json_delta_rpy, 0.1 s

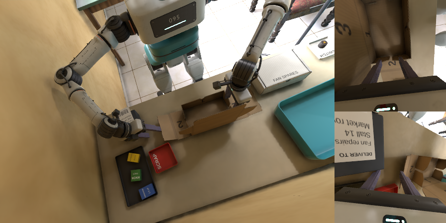R 483 -289 41, 3 46 -89, 7 88 46, 69. L 511 106 78, 1 0 -100, -100 8 -1, 63. Base. Camera 753 -166 846, -39 -2 -92, 35 92 -17

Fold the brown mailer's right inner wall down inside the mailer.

{"right": {"position": {"x": 0.7, "y": 7.9, "z": 6.7}, "rotation": {"roll": 4.5, "pitch": -0.1, "yaw": 0.0}}, "left": {"grip": 0.50}}
